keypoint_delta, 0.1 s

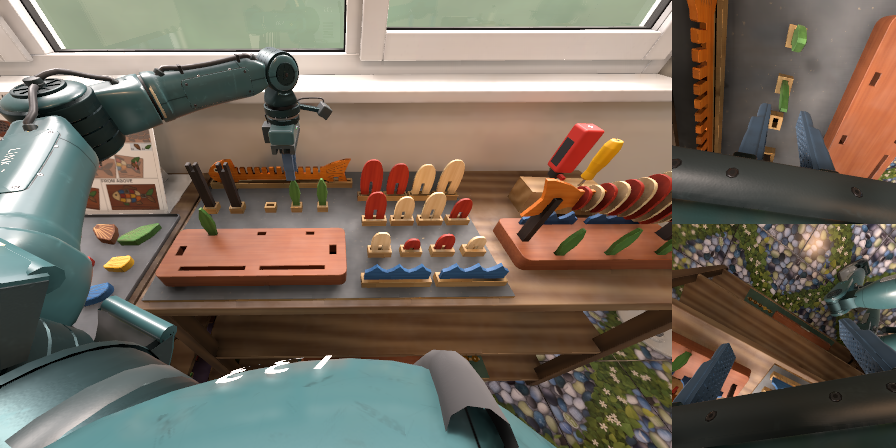R 459 189 36, 0 100 1, -68 1 -74, 110. L -106 321 501, -1 100 0, 1 0 -100, 28. Base. Head 22 45. Camera 1174, 0 71 71, 100 0 0

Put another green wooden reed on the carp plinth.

R500500500 L500510500 B500500500
